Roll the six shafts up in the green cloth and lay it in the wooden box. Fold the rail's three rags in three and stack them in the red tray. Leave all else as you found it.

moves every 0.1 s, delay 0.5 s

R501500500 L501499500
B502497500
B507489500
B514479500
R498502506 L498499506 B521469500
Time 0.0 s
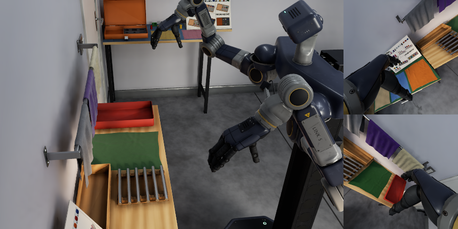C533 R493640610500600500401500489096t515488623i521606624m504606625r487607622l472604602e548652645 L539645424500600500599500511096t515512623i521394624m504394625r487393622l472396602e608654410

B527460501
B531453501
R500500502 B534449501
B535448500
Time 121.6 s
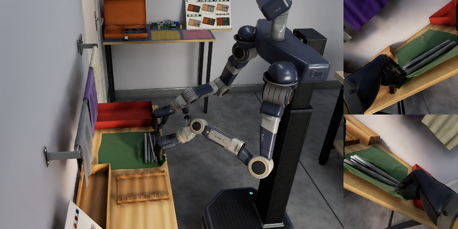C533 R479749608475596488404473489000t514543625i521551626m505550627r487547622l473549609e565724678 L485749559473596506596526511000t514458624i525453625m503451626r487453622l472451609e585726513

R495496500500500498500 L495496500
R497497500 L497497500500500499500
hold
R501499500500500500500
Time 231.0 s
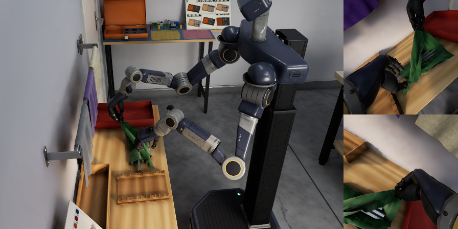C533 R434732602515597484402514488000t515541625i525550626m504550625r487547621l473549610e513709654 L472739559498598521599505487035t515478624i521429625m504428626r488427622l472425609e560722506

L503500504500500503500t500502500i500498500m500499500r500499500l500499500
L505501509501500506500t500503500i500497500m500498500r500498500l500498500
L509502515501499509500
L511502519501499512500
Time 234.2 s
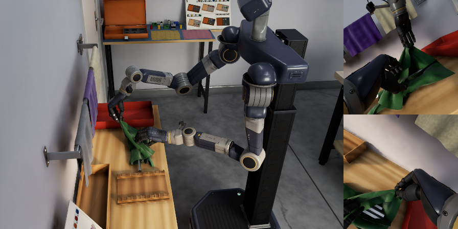C533 R434732602515597484402514488000t515541625i525550626m504550625r487547621l473549610e513709654 L464751584431570515571570498040t515481624i521426626m504426626r488425622l472424609e586734535

Lt500496500i500506500m500506500r500506500l500505500
Lt500496500i500506500m500506500r500506500l500505500
Lt500496500i500506500m500506500r500506500l500505500
Lt500496500i500506500m500506500r500506500l500505500
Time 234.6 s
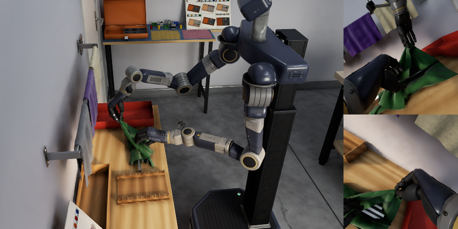C533 R434732602515597484402514488000t515541625i525550626m504550625r487547621l473549610e513709654 L463751583431570515571570498028t515475624i521431626m504432626r488432622l473429609e586734537

Lt500496500i500506500m500506500r500506500l500505500
Lt500495500i500506500m500506500r500506500l500506500
Lt500495500i500506500m500506500r500506499l500506500
Lt500495500i500507499m500506499r500506499l500506500
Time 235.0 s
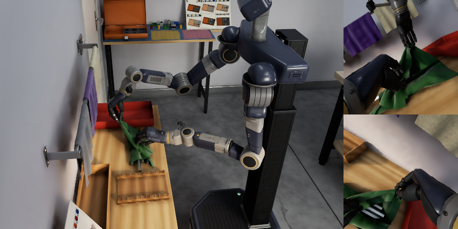C533 R434732602515597484402514488000t515541625i525550626m504550625r487547621l473549610e513709654 L462751583431570515571570498016t515470624i521439626m504440626r488439622l473435609e586734538

Lt500495500i500507498m500506499r500506500l500506500
L501500500t500495500l500506500
Lt500494500l500506500
Lt500493500e497500496
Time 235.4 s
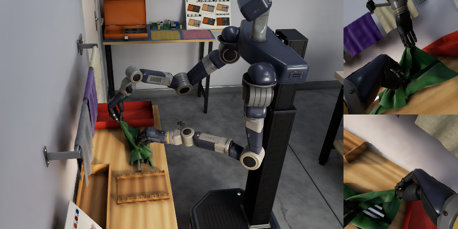C533 R434732602515597484402514488000t515541625i525550626m504550625r487547621l473549610e513709654 L462751583431570515571570498005t515466624i521445626m504447626r488446622l472441609e586734538

Lt500492499
Lt500493498i500501500e494499491
Lt501487495i499505498m500504498e492499487
L501496498501500499500t502482492i499509496m501506497e492499488
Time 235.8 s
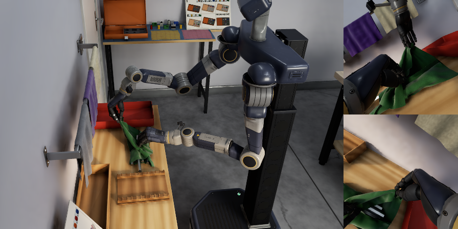C533 R434732602515597484402514488000t515541625i525550626m504550625r487547621l473549610e513709654 L462751583431570515571570498000t515462625i521451625m504452626r488453622l472449610e586734538

L499492496500500498500t502480492i499511496m501507497e492499491
L497487495500500495500e486497486
L495483494500500493500
L494481493500501491500
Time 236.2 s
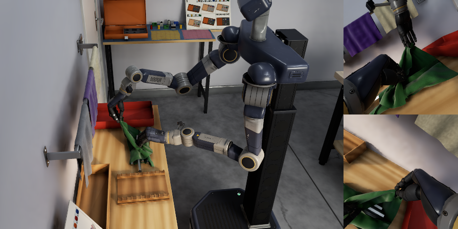C533 R434732602515597484402514488000t515541625i525550626m504550625r487547621l473549610e513709654 L462751583431570515571570498000t515459625i521449626m504452626r488453622l472452610e583734533

L493482492501501490500
L491484491501501489500
L489485490500500488500
L487486488500500487500
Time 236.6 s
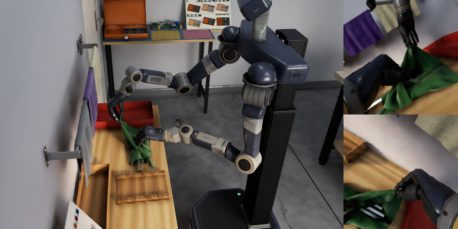C533 R434732602515597484402514488000t515541625i525550626m504550625r487547621l473549610e513709654 L461746581436575516576565498000t515457624i523450626m504452626r488453622l472452610e577733526

L485487487500501486500
L484489486500501486500
L485489487500500486500
L489491490500500489500e473475490
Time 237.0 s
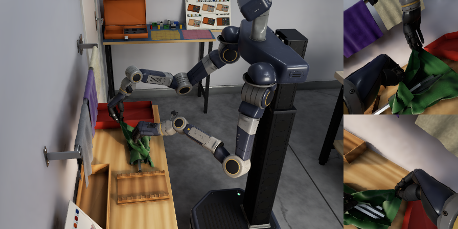C533 R434732602515598484402514488000t515541625i525550626m504550625r487547621l473549610e513709654 L457740577449584517585552498000t515457624i523450626m504453626r488453622l472452610e561726513

L492494493500500492500
L496497496
hold
hold
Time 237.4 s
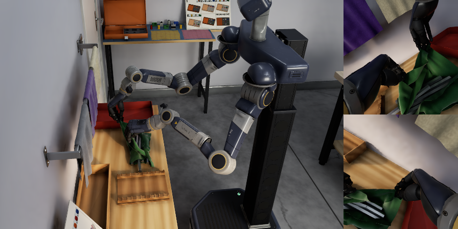C533 R434732602515598484402514488000t515541625i525550626m504550625r487547621l473549610e513709654 L450735571468593517594533498000t515456624i523450626m504453626r488453622l472452610e545714505

hold
L501499500
hold
hold
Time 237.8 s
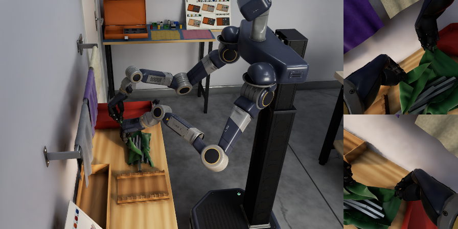C533 R434732602515598484402514488000t515541625i525550626m504550625r487547621l473549610e513709654 L448734569475595518597526498000t515456624i523450626m504453626r488453622l472452610e540709503

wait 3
R499499501 L496499496500499497500
R496500501 L490499492500498494500
R493501502500500501500 L483500488500497492500
R491501502500500502500 L477500485500497490500
R490501502500500503500 L475499485500497489500
R489502502 L476498488500496490500
R488504502500501502500 L478501492500497492500e479480511
